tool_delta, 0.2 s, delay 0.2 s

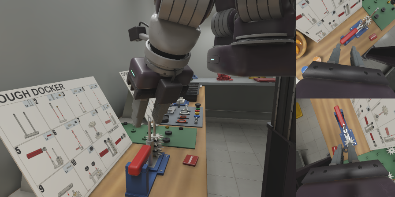R 46 118 633, -24 85 -47, -89 0 45, 19. L -4 112 379, -23 84 49, 91 1 41, 33. Base. Camera 326, 0 19 98, 100 2 0

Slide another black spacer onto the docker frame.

R523514533500501500491 L500499501500500500500 B500500500
